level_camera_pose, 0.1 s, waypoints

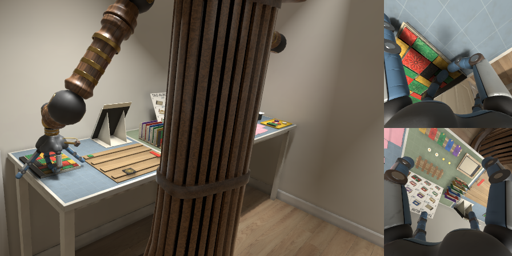R 76 223 1824, 0 100 0, -83 0 -56, 195, tips 0 -110 179, 109 0 179, 0 109 179, -109 0 179. L -568 654 1232, 0 100 1, 74 0 -67, 6, tips 0 13 162, 144 0 160, 0 -13 162, -144 0 160. Base. Camera 1470, 3 29 96, 99 -11 0
R519556706500600500417500444195t500500500i500500500m500500500r500500500 L358663558500600501574500433006t500500500i500500500m500500500r500500500 B500500500

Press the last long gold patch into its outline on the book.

L358663558500600501575501434011t500504503i501500499m500496503r499500499 B500499500
